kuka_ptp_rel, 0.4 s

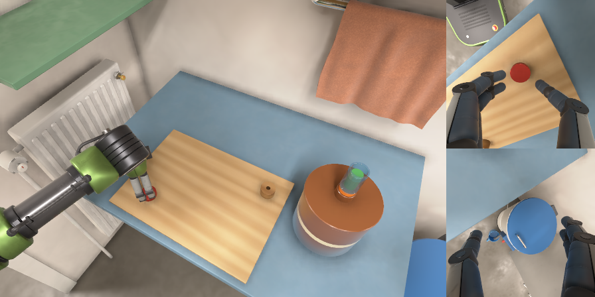R joints 17 34 49 11 -102 -18, 667 -324 98, 42 25 -87, 91 -13 40, 126, tips 0 -75 146, 12 74 147, -12 74 147. L joints 7 -17 108 -36 -74 -112, 372 314 63, 0 -2 -100, 34 94 -1, 48, tips 0 33 145, 12 -32 146, -12 -32 146. Torso joints 786. Camera 294 -114 696, 38 48 -79, 77 -64 -2

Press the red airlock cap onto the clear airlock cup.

L: PTP_REL {A1 -0.17, A2 0.26, A3 -2.52, A4 -0.84, A5 1.48, A6 1.36}
L: GRIP(48.9)
